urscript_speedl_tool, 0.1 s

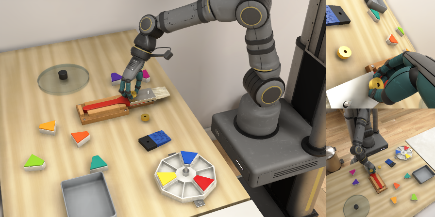R -92 797 1063, 1 100 0, -68 1 -73, 17, tips 11 24 104, 19 53 105, 3 55 105. Base. Camera 843, 0 63 78, 100 0 0

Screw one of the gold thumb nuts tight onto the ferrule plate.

speedl(in_tool([0.003, -0.005, 0.003, 0.02, 0.02, 1.38]), a=5)
rq_move(248)
set_thumb([0.000, 0.000, 0.000])
set_index([0.000, 0.000, 0.000])
set_middle([-0.003, -0.010, -0.001])
set_base([0.000, 0.000, 0.00])
